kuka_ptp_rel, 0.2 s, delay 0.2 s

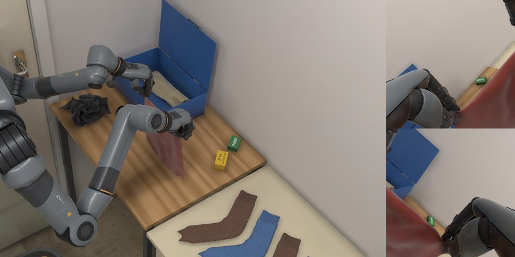R joints 14 24 -17 121 13 -75 21, 591 -176 1071, 24 4 -97, 95 19 25, 0, tips 17 38 124, 24 51 125, 6 49 126, -13 48 121. L joints 24 17 -34 114 1 -78 35, 593 45 1068, 23 -6 -97, -95 20 -24, 0, tips 16 -38 124, 24 -51 125, 6 -49 125, -13 -47 121. Torso joints 761. Base. Camera -69 -1134 2242, 42 57 -70, 84 -54 7

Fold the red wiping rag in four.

R: PTP_REL {A1 0.31, A2 -0.06, A3 -0.06, A4 -0.47, A5 0.04, A6 0.12, A7 -0.01}
L: PTP_REL {A1 0.11, A2 0.00, A3 0.07, A4 -0.28, A5 0.12, A6 0.15, A7 -0.04}
